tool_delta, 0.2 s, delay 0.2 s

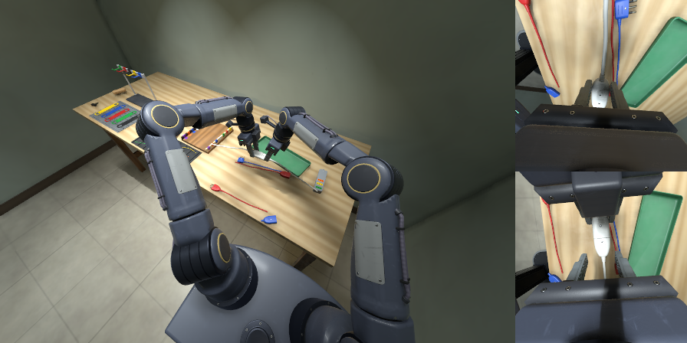R 55 550 525, -27 95 16, 47 -1 88, 51. L -15 578 567, 20 97 -12, 47 0 88, 34. Camera 738, 0 79 61, 100 0 0

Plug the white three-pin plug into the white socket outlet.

R440501435500500500500 L474566508499499509468
